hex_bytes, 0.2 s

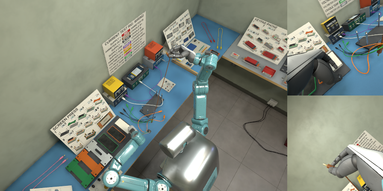R 130 754 727, -93 -9 -36, -37 0 93, 1, tips 16 35 124, 16 57 126, 6 45 62. L -71 1377 540, 15 98 14, 68 0 -73, 11, tips 15 -28 124, 15 -66 125, 6 -44 74. Base. Camera 1474, -1 85 53, 100 1 0

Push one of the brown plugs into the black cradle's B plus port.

7EB7DF89189183B826FF7800800800800800800800800800800800800800800800E23800800800800800800800800800800800800
